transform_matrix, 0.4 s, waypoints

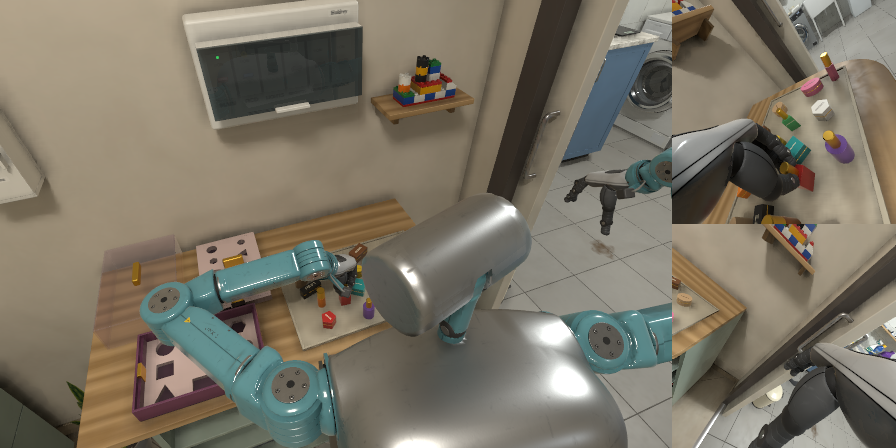R 398 -463 255, 0 0 -100, 100 0 0, 96, tips 15 -12 123, 21 106 124, 4 106 125. L 456 95 62, 0 0 -100, -75 67 0, 8, tips 15 -35 124, 24 -58 125, 6 -56 125. Base. Camera -146 208 826, 74 -12 -66, -19 -98 -3
right matrix: 0.000 1.000 0.001 0.398 1.000 0.000 0.000 -0.463 0.000 0.001 -1.000 0.255; gripper: 0.096; thumb: 0.015 -0.012 0.123; index: 0.021 0.106 0.124; middle: 0.004 0.106 0.125
left matrix: -0.665 -0.746 0.000 0.456 -0.746 0.665 0.001 0.095 -0.001 0.001 -1.000 0.062; gripper: 0.008; thumb: 0.015 -0.035 0.124; index: 0.024 -0.058 0.125; middle: 0.006 -0.056 0.125
base: 0.000 0.000 0.000

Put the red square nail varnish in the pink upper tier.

left matrix: -0.666 -0.746 0.000 0.461 -0.746 0.666 0.002 0.113 -0.001 0.001 -1.000 0.111; gripper: 0.000; thumb: 0.016 -0.039 0.123; index: 0.023 -0.053 0.124; middle: 0.006 -0.055 0.124
